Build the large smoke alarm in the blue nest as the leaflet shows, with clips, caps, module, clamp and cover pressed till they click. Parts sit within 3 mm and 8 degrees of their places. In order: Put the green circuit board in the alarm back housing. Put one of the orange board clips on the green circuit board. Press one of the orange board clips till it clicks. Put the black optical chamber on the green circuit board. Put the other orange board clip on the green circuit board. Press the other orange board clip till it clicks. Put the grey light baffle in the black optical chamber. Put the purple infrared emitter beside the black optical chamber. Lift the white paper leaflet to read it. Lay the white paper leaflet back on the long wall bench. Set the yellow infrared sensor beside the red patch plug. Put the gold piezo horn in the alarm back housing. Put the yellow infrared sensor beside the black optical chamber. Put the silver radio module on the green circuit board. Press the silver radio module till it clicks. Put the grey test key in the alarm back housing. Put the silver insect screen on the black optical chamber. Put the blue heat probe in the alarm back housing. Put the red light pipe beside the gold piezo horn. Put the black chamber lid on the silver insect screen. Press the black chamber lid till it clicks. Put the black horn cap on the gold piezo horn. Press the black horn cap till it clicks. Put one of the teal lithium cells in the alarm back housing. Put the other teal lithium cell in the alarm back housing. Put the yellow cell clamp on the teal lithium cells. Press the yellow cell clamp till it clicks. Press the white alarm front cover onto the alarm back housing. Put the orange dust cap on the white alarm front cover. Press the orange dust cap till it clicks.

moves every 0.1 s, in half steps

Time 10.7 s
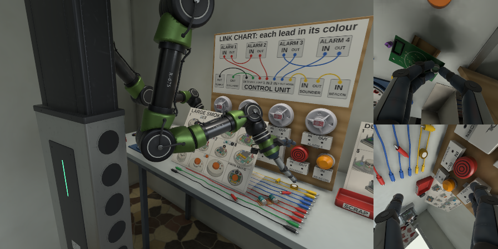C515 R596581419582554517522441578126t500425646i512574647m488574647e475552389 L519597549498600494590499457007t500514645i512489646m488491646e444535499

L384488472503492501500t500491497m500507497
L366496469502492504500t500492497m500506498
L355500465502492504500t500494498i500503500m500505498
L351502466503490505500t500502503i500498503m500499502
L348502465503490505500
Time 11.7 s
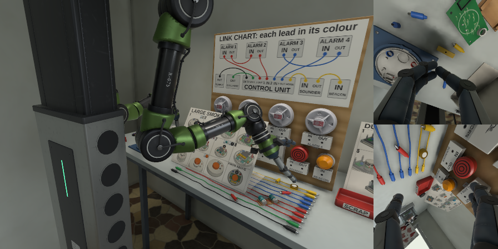C515 R596580419582554517522442578126t500425646i512574647m488574647e475552389 L477596539496600497594502466000t500507645i512495646m488496646e415553476

L499498498t500493496i500506497m500506497
Lt500503500i500495500m500495500
Lt500514501i500484501m500484501
Lt500518502i500481502m500481501
Li500485501
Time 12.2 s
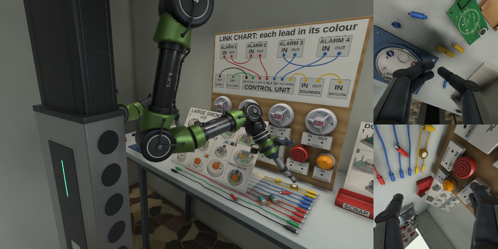C515 R596580419582554517522441578126t500425646i512574647m488574647e475552389 L477596539496600496594503466012t500515645i512486646m488487646e415553476

hold
Li500497500
hold
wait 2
L512478500503510501500
L528462505504522503500
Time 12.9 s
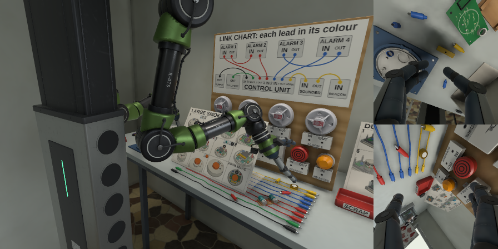C515 R596580419582554517522441578126t500425646i512574647m488574647e475552389 L477595539496600497593503464028t500523646i512478647m488478647e416552476

L555468513507542508500
L578492517509560511500
L598510521512576514500
L608518523516584512500
L606522522517582511500
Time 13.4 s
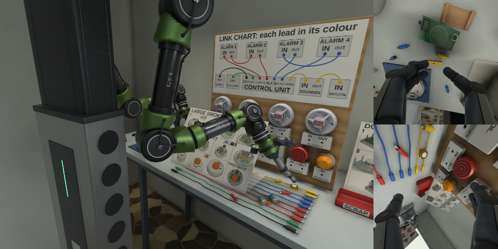C515 R596580419582554517522442578126t500425646i512574647m488574647e475552389 L494594544489599508568514428028t500523646i512478647m488478647e431545488

L594528517517572506500
L566546512514552504500
L541562507507532501500
L517552502504516500500
L505528502
